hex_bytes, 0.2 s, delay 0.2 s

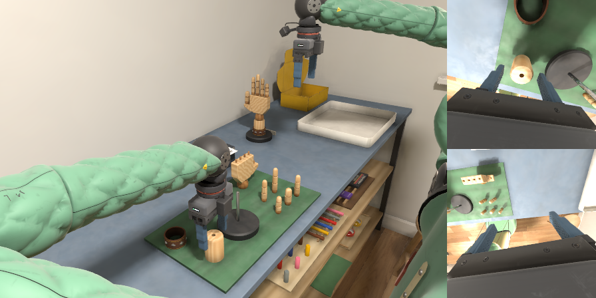R 243 262 1015, 0 100 0, 54 0 84, 110. L -38 526 618, 0 100 0, 54 0 84, 70. Camera 603, -1 44 90, 100 3 0

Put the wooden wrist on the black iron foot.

8017FF8008008008000007FB7F78288008008005D1
